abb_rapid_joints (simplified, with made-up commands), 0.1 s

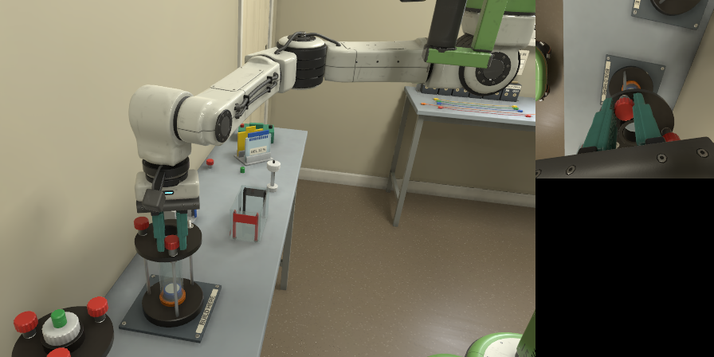R joints -12 88 -95 71 90 -85 147, 824 428 203, 0 0 -100, 89 45 0, 25. Torso joints 549. Base. Camera 546 929 619, 20 -86 -46, -97 -25 5
MoveAbsJ [-12.1,88.5,-95.0,71.3,90.0,-85.0,146.9], v10, fine, tool0;
g_MoveTo 24.6;
Set_torso [548.8];
Set_base [0.0,0.0,0.0];

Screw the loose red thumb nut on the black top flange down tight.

MoveAbsJ [-11.8,88.9,-95.6,71.8,90.2,-84.4,156.4], v30, fine, tool0;
g_MoveTo 39.6;
Set_base [0.0,-0.1,0.0];
